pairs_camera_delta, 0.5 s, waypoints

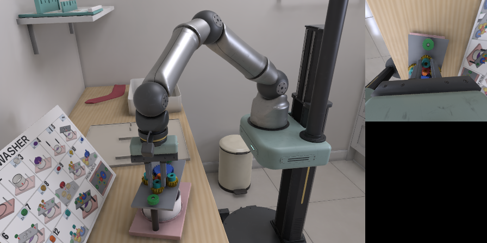R -66 153 716, 2 91 42, -100 4 -4, 22. Base. Camera 1372, -3 -91 -42

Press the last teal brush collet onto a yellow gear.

rotation rx=+0.3 ry=+0.1 rz=-0.2 grip=-21 | base forward=+0 left=+0 turn_left=+0.0
